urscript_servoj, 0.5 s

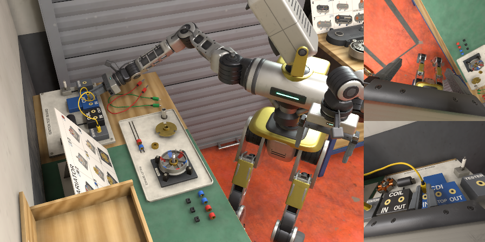R joints 90 127 -124 78 61 14 -146, 162 -802 86, 68 -63 -38, -68 -74 0, 12. L joints 147 34 -114 95 -44 98 -125, 373 153 387, 0 0 -100, 0 -100 0, 110. Torso joints 377. Base. Camera 1165 158 1096, -67 -35 -66, -46 89 0
servoj([1.5654, 2.2165, -2.1621, 1.3616, 1.0559, 0.2401, -2.5529]) # right
rq_move(228) # right
servoj([2.5604, 0.6015, -1.9867, 1.6667, -0.7760, 1.7142, -2.1896]) # left
rq_move(0) # left
set_torso([0.377])
set_base([0.000, 0.000, 0.0000])

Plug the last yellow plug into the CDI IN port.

servoj([1.5753, 2.2149, -2.1658, 1.3563, 1.0404, 0.2374, -2.5417]) # right
rq_move(255) # right
servoj([2.5595, 0.6016, -1.9873, 1.6690, -0.7770, 1.7121, -2.1888]) # left
set_torso([0.378])
set_base([0.000, 0.000, 0.0001])
